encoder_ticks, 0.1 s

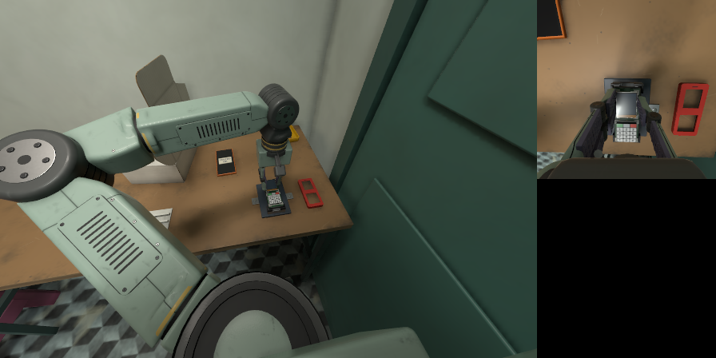R joints -52 110 76 126 71 90 104, 598 -89 55, 8 3 -100, 0 -100 -3, 33. Torso joints 502. Base. Camera 234 -14 471, 66 -12 -74, -18 -98 0
1453,3294,2914,3478,2854,3070,3234,33,502,0,0,2048

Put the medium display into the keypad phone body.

1454,3294,2915,3478,2855,3069,3233,43,502,0,0,2048
